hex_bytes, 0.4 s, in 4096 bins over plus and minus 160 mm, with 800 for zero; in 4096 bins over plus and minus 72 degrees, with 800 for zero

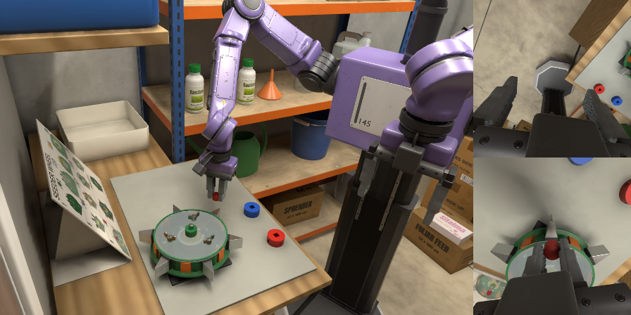R -14 623 820, 0 100 1, 94 0 -34, 23. L 282 348 467, 0 100 0, -79 0 61, 94. Base. Camera 770, 4 52 85, 100 -7 0

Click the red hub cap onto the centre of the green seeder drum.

44E75B84D7F78058EAFEE800800800800800800000800800800
